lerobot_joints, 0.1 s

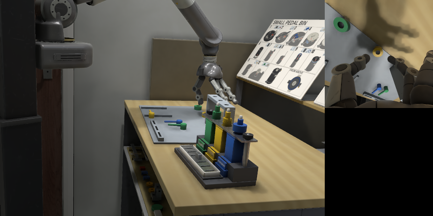R joints 9 58 -3 76 -15 52 60, 710 -136 901, 1 -6 -100, 11 -99 6, 49, tips 0 -37 176, 30 124 157, 0 35 178, -30 124 157. Torso joints 866. Base. Camera -450 -1146 1234, 64 73 -24, 76 -65 6
{"j1.pos": 8.8, "j2.pos": 58.1, "j3.pos": -2.8, "j4.pos": 76.1, "j5.pos": -14.8, "j6.pos": 52.4, "j7.pos": 60.0, "grip.pos": 32, "thumb_x.pos": 0.0, "thumb_y.pos": -37.3, "thumb_z.pos": 175.9, "index_x.pos": 30.3, "index_y.pos": 124.4, "index_z.pos": 157.3, "middle_x.pos": 0.0, "middle_y.pos": 35.3, "middle_z.pos": 178.0, "ring_x.pos": -30.3, "ring_y.pos": 124.4, "ring_z.pos": 157.3, "t1.pos": 866.5, "forward.pos": 0.0, "left.pos": 0.0, "turn_left.pos": 0.0}

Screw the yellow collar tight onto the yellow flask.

{"j1.pos": 8.9, "j2.pos": 58.1, "j3.pos": -2.8, "j4.pos": 76.5, "j5.pos": -14.5, "j6.pos": 51.5, "j7.pos": 60.4, "grip.pos": 32, "thumb_x.pos": 0.0, "thumb_y.pos": -37.6, "thumb_z.pos": 175.9, "index_x.pos": 30.3, "index_y.pos": 124.2, "index_z.pos": 157.4, "middle_x.pos": 0.0, "middle_y.pos": 35.4, "middle_z.pos": 178.0, "ring_x.pos": -30.3, "ring_y.pos": 124.2, "ring_z.pos": 157.6, "t1.pos": 866.5, "forward.pos": -0.2, "left.pos": 0.0, "turn_left.pos": 0.0}
